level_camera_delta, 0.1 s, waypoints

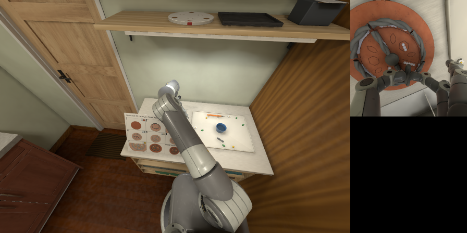R 6 791 654, 9 98 -17, 84 -17 -52, 7, tips 0 -18 158, 30 100 174, 0 12 160, -30 100 174. Base. Camera 1702, 0 77 63, 100 0 0

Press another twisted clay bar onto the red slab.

R458504515499523502493t500504498m500494497r500500500
